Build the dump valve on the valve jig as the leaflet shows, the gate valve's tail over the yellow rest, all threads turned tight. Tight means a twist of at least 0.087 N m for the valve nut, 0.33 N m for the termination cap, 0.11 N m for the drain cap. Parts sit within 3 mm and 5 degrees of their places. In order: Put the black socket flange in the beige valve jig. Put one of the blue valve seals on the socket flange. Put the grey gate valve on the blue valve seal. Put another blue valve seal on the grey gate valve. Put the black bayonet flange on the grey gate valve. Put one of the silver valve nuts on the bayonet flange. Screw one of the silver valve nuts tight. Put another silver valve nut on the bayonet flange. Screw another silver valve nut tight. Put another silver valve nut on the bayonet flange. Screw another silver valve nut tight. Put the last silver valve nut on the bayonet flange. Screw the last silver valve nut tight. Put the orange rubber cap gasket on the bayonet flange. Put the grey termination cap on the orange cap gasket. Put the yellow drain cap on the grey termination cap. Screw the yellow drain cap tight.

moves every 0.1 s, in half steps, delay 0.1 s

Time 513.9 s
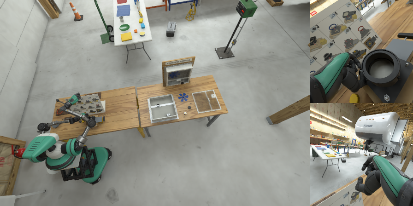C563 R254832447506572569569447549013t517527606i517567608m507544574r490540566l478539559e284877381 L243921415520598503472509405006t518469606i518437608m506457574r491460566l478461559e143877372

hold
Lt499498501i500503500
Lt499496501i500505500
L500508503500500503500
Lt500498501i501506500
Lt500503501i501506500
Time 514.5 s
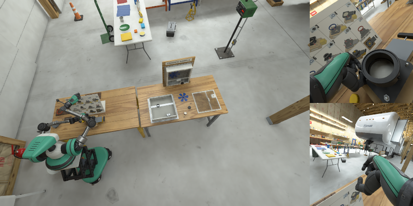C563 R254832447506572569569447549013t517527606i517567608m507544574r490540566l478539559e284877381 L244921415519598503471509405002t517466606i518441608m506457574r491460566l478461559e143877372

Li500506500
Lt500501500i500501499
Lt501493498i501506496m500500498r500500498l501500499
Lt501486494i502511492m500500497r500500497l501500497
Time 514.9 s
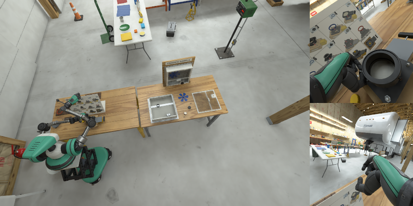C563 R254832448506572569569447550013t517527606i517567608m507544574r490540566l478539559e284877381 L243921415518598503471508405002t518468606i519446609m506457575r491460566l478461559e143877372

L501508499t502482492i503515490
Lm500500497r499500497
Li502515490m500500497r499500497l501500498
Lm500500497l501499498
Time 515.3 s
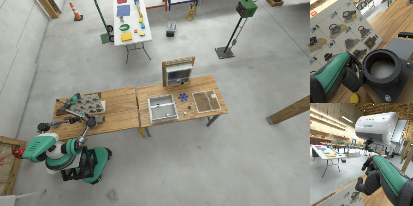C563 R254832447506572569569447549013t517527606i517567608m507544574r490540566l478539559e284877381 L243921415519598503471509405000t517465605i520446607m506456571r490460563l479461557e143877372

L501510499500502500500m500500497r500500497l501499498
L501510499499512499500t503484491m500500497l500500498
L501512499497526500500m500500497r500499497l500500498
L501512499497532500500
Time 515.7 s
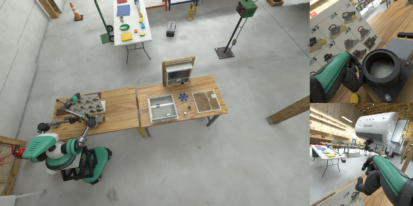C563 R254832447506572569569447549013t517527606i517567608m507544574r490540566l478539559e284877381 L243920415519598503468509406000t517465606i519446608m506456568r490460560l479460554e142878372

L501512499499534501500m500500497r500499497l500499498
L503512497500534500500e486510500
L503512497500536500500
L504512496497536500500t500484491m500499498r500499499l500499499
